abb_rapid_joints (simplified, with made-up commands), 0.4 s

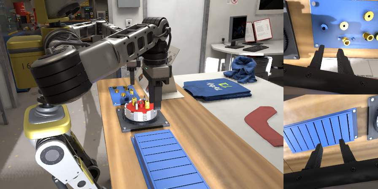R joints 79 102 -63 132 103 -100 43, 261 -384 201, 1 0 -100, 19 98 1, 40. L joints 96 36 -102 114 -89 80 -125, 383 108 102, 0 0 -100, 38 92 0, 32. Torso joints 434. Base. Camera -13 -915 468, 37 85 -37, 91 -41 -2
T_ROB_R: MoveAbsJ [78.7,101.8,-63.0,132.0,102.5,-99.7,42.8], v10, fine, tool0;
T_ROB_R: g_MoveTo 40.4;
T_ROB_L: MoveAbsJ [95.8,35.9,-102.0,114.1,-89.5,80.3,-124.7], v10, fine, tool0;
T_ROB_L: g_MoveTo 31.5;
Set_torso [434.0];
Set_base [0.0,0.0,0.0];

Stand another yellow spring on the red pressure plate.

T_ROB_L: MoveAbsJ [92.5,43.5,-104.7,113.7,-94.0,77.5,-132.0], v200, fine, tool0;
Set_base [-0.1,0.0,0.0];
